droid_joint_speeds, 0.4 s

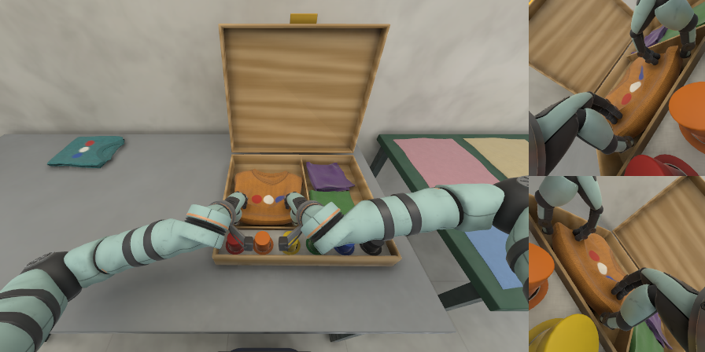R joints 81 52 -85 127 49 -92 119, 484 -76 41, 21 0 -98, 95 23 21, 34, tips 13 16 104, 18 62 105, 3 63 105. L joints 51 39 -52 125 46 -105 93, 484 68 41, 21 0 -98, -95 25 -21, 33, tips 13 -16 104, 18 -62 105, 3 -62 105. Torso joints 189. Base. Head 0 35. Camera 183 0 508, 69 0 -72, 0 -100 0

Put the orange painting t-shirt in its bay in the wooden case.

[0.01, 0.01, 0.01, 0.02, 0.03, -0.01, 0.00, 0.58, 0.000, 0.000, 0.000, 0.000, 0.000, 0.000, 0.000, 0.000, 0.000, 0.01, 0.00, 0.02, 0.01, 0.03, -0.03, 0.01, 0.59, 0.000, 0.000, 0.000, 0.000, 0.000, 0.000, 0.000, 0.000, 0.000, 0.000, 0.000, 0.000, 0.000, 0.00, 0.00]
